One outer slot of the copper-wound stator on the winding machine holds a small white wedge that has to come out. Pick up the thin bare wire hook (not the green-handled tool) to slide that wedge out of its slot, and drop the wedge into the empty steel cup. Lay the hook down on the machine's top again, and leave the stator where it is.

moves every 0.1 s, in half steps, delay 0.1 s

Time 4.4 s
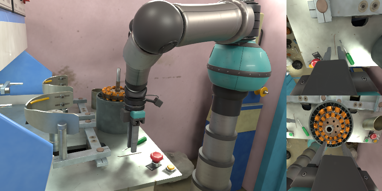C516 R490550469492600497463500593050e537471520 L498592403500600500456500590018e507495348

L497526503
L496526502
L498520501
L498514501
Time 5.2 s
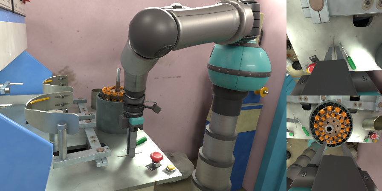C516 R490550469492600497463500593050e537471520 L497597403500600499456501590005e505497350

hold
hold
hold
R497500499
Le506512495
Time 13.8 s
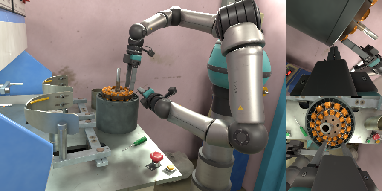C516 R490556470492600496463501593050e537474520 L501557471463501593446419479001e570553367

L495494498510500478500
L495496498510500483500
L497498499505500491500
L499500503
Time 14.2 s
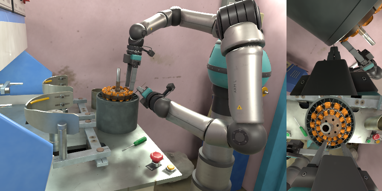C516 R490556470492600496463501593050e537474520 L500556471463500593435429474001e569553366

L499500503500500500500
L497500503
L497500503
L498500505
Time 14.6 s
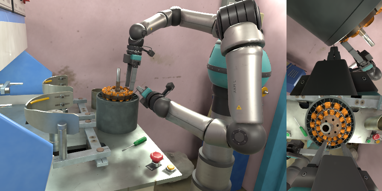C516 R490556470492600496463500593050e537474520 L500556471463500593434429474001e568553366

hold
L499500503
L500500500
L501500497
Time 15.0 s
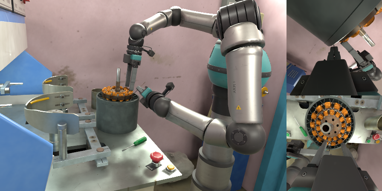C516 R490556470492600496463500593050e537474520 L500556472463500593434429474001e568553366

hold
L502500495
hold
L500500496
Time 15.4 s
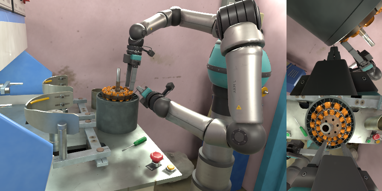C516 R490556470492600496463501593050e537474520 L500556471463500593434429474001e569553366

L497498499
hold
L498496501499498503500
L498496501497500508500
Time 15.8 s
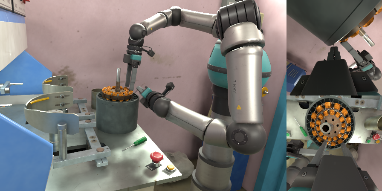C516 R490556470492600496463501593050e537474520 L500556471463500593434429474001e568553366

L501494502497500512500
L501494502497500512500
L500494500497500508500
hold
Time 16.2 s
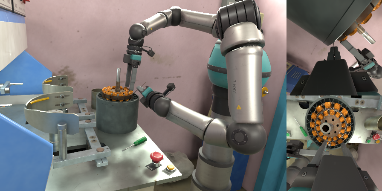C516 R490556470492600496463501593050e537474520 L501555471463500593439424476001e568553365

hold
hold
L498494501
L498492501
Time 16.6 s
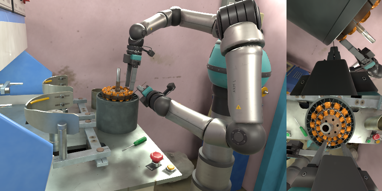C516 R490556470492600496463501593050e537474520 L501555471463501593439424477001e568553365

L498490501
L498492501
L498492501
L498492501
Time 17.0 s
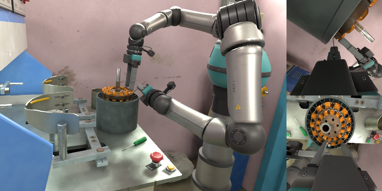C516 R490556470492600496463501593050e537474520 L501554471463501593439424477001e567553365

R501502497
R504496494502502499493
R507496486
R510496483501500502481
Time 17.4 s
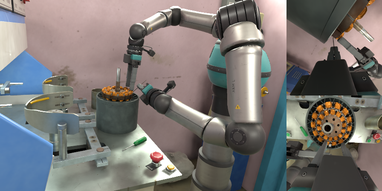C516 R491556469493600497464500593043e536474519 L501553471463501593439424477001e567553365

R507498486
R504500489
R502500495
hold
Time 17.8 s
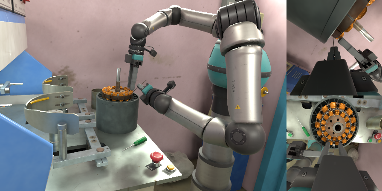C516 R492555466492600497463500593028e536473518 L501553471463501593439424477001e567553365

hold
R500500500500500500488
hold
hold
hold
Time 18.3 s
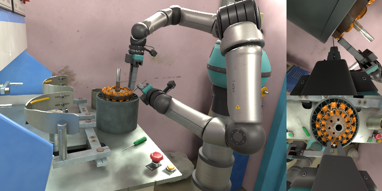C516 R492555466492600497463500593016e536473518 L501553471463501593439424477001e567553365

R498500501500500500491
hold
hold
R500502500500500500497
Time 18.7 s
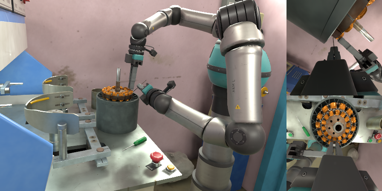C516 R492555467492600497463500593007e536473518 L501553471463501593439424477001e567553365

hold
hold
hold
hold
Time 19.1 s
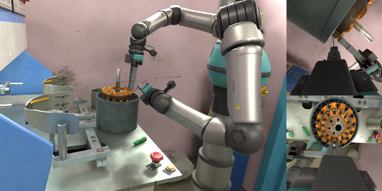C516 R492555467492600497463500593007e536473519 L501553471463501593439424477001e567553365

R500498500 L499494498
R500496500 L499492498
R500492500 L500488500
R500490500 L500486500
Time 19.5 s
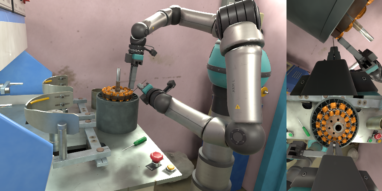C516 R492555467492600497463500593007e536473519 L501553471464501593439424477001e567553365

R500488500 L502488499
R501488502 L507492501
R496486506500502500500 L523498503501500502500
R490476513499504503500 L542500501
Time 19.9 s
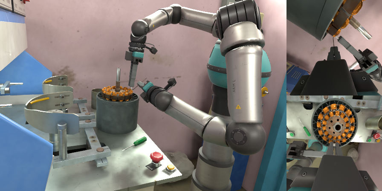C516 R492552467492600497463500593007e537471519 L502550471463500593440424476001e569552365

R482470532497512508500 L552506490496502500500
R469472549497518512500 L551516473489504500500e543476470
R456480559497524517500 L536530444480506500500e527462444
R448490560497528519500 L521540419472508497500e503446420
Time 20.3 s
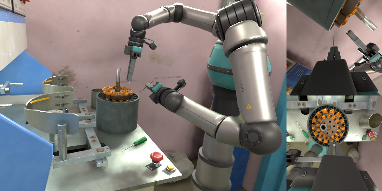C516 R487546475485599496473499596007e542469525 L512553467465505593440422482001e577547357

R441502559497528519500 L513544402468510497500e490432408
R440510557496528520500 L509542402468510497500
R439512560496530520500 L505538412466512498500
R439512560496530520500e502512505 L498534426466512498500
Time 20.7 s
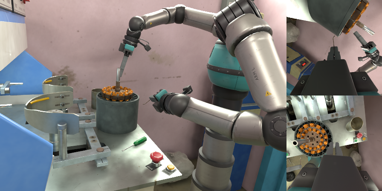C516 R474547488470595498495500600007e544472528 L515562446472529592438422505001e573531339

R440522557496530520500 L488528440464512498500
R443530554496530521500 L482522449464510498500
R444544551496530521500 L479520453464510498500
R447552548496530521500 L480520454463510497500
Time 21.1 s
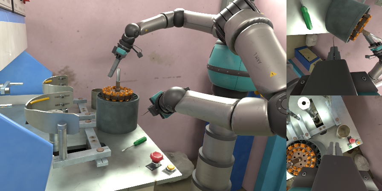C516 R461552500456590504518505598007e543478528 L512568433480553583438428531001e565523332

R452554545496528520500 L480520454463510497500
R457550541497526517500 L479518453464512498500
R467538530498520514500 L481518452464512498500
R480524518498512510500 L481518452463512497500
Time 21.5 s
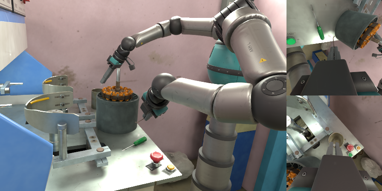C516 R450564509446584511537511592007e540487525 L507572423488574566441441555001e554517329

R491512510500506504500 L481518452463512497500
L481518452463512497500
R500500500 L481516452464510498500
L481516452464510498500
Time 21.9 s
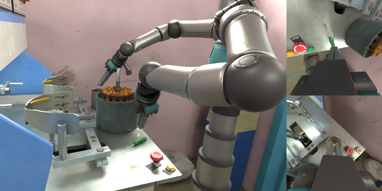C516 R448566511444582513540513591007e539489525 L503576412494590544445460574001e541510329

L482522455463512497500
L483532462463512497500
L486546478464512498500
L491556491466510498500
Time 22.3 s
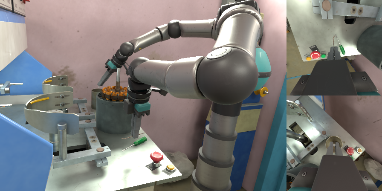C516 R448566511444582513540513591007e539489525 L499582402498598518452483586001e533517335

L495548498473508499500
L496534500480506500500
L498518501
L501506502497502499500
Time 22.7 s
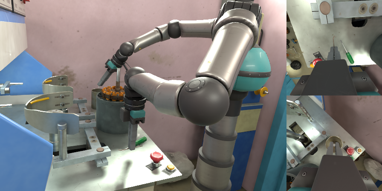C516 R448566511444582513540513591007e539489525 L498591402500600500456500590001e530527343

hold
hold
R496508500501500502500 L500510500
R493516499502498505500 L500522500
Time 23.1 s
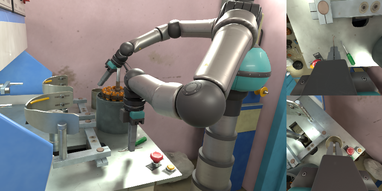C516 R448566511444582513540513591007e539489525 L498591402500600500457500590001e530527343

R489526500503496507500 L502526499
R485532500504496509500 L500524500
R487530499504498509500 L500518500
R491520500503498507500 L500510500
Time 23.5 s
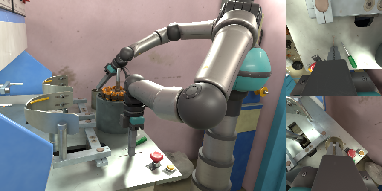C516 R446572511439578514537513592007e538495523 L498597402500600500457500590001e531529344

R496508500 L500504500
R498502501
hold
hold
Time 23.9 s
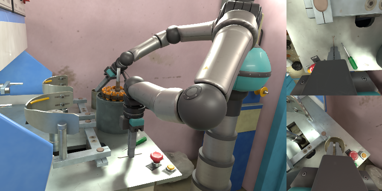C516 R445574511437576514536513592007e538496522 L498597402500600500457500590001e531529344

R500500500500500500508 L500504500500500500513
hold
hold
hold
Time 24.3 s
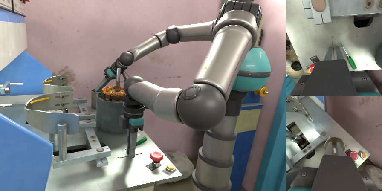C516 R445574511437576514536513592015e538496523 L497597402500600500457499590014e531529344

R502494499 L504500494e506502499
R504482498 L504490494e504500498
R508464499 L501470497500500500504
R514448496500500500503 L500448500
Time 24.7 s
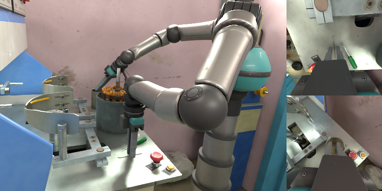C516 R446570511437576514536513592015e539493524 L498594402500600500457500590016e531529343

R518432496500500500517 L498428501500500500517
R520422495 L500416500
R518428496499500498515 L502420499499500498513
R515444495 L500440500
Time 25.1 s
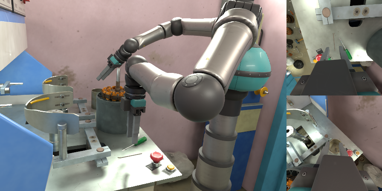C516 R450554510437577514536513592039e543483529 L498577402500600500457500590040e527522341

R510464498 L498464501
L500486500500500500500
hold
hold
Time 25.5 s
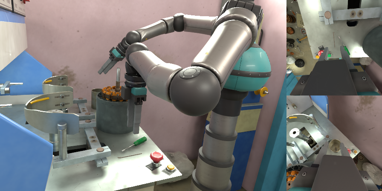C516 R451550510438577514536513592040e545480531 L498572402500600500457500590040e526521341

hold
R500500500
hold
hold
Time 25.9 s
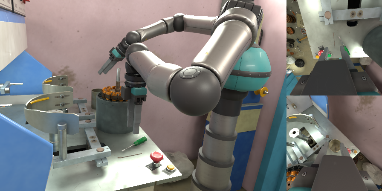C516 R451550510438577514536513592040e545480530 L498573402500600500457500590040e526521341

hold
hold
hold
hold
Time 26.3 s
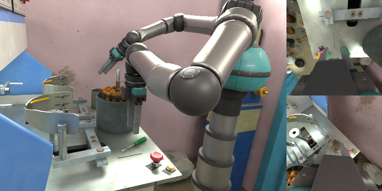C516 R451550510438577514536513592040e545480530 L498573402500600500457500590040e526521341

done
